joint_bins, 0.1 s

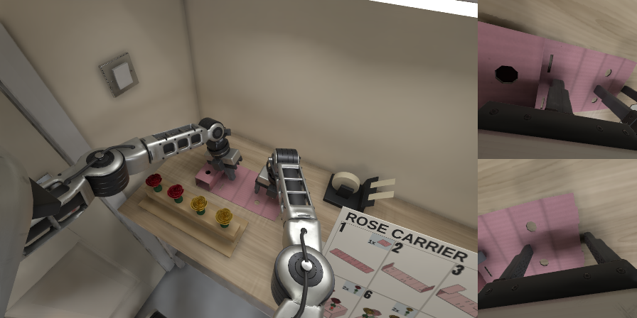R joints 82 1 -96 28 -87 76 26, 617 -82 15, 6 5 -100, 2 -100 -5, 95. L joints 82 5 -98 26 111 -71 19, 621 74 19, 4 -31 -95, 1 -95 31, 0. Torso joints 402. Camera 227 -150 655, 57 29 -77, 47 -88 2

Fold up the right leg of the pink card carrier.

128 126 128 125 128 128 127 219 127 126 128 124 128 129 126 1 128
